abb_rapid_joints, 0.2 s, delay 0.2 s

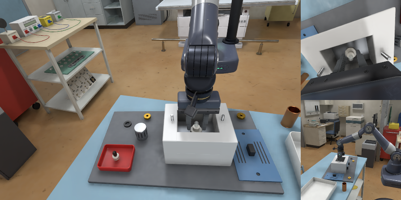R joints 1 54 62 0 64 -7, 627 -6 906, 0 0 -100, 12 -99 0, 34. Torso joints 507. Base. Camera 1026 -7 1345, -73 -25 -63, -23 97 -12
MoveAbsJ [0.6,53.6,61.9,0.0,64.4,-7.3], vmax, fine, tool0;
g_MoveTo 34.4;
Set_torso [507.3];
Set_base [0.0,0.0,0.0];

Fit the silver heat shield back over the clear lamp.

MoveAbsJ [0.7,51.9,60.8,-0.1,67.4,-7.4], vmax, fine, tool0;
g_MoveTo 62.4;
Set_base [0.0,0.1,0.0];
